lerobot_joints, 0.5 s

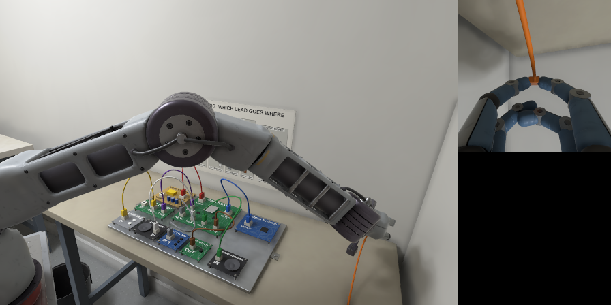R joints 32 62 64 -91 -35 -21, 1126 -350 110, 87 13 -48, -14 99 1, 9, tips 19 -12 146, 18 12 146, -18 -15 115, -18 -4 139. Torso joints 369. Base. Camera 435 -581 531, 57 74 -35, 80 -60 3
{"j1.pos": 32.0, "j2.pos": 61.5, "j3.pos": 63.8, "j4.pos": -91.0, "j5.pos": -34.6, "j6.pos": -20.8, "grip.pos": 7, "thumb_x.pos": 18.5, "thumb_y.pos": -12.3, "thumb_z.pos": 146.3, "index_x.pos": 18.4, "index_y.pos": 12.4, "index_z.pos": 145.7, "middle_x.pos": -18.4, "middle_y.pos": -14.6, "middle_z.pos": 115.5, "ring_x.pos": -18.4, "ring_y.pos": -4.1, "ring_z.pos": 138.9, "t1.pos": 369.4, "forward.pos": 0.0, "left.pos": 0.0, "turn_left.pos": 0.0}

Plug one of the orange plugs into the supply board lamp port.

{"j1.pos": 27.2, "j2.pos": 41.7, "j3.pos": 87.9, "j4.pos": -39.0, "j5.pos": -15.2, "j6.pos": -65.5, "grip.pos": 0, "thumb_x.pos": 19.0, "thumb_y.pos": 23.0, "thumb_z.pos": 122.4, "index_x.pos": 18.4, "index_y.pos": -36.0, "index_z.pos": 106.1, "middle_x.pos": -18.4, "middle_y.pos": -19.6, "middle_z.pos": 112.1, "ring_x.pos": -18.4, "ring_y.pos": 8.2, "ring_z.pos": 132.7, "t1.pos": 369.4, "forward.pos": 0.0, "left.pos": 0.0, "turn_left.pos": 0.0}
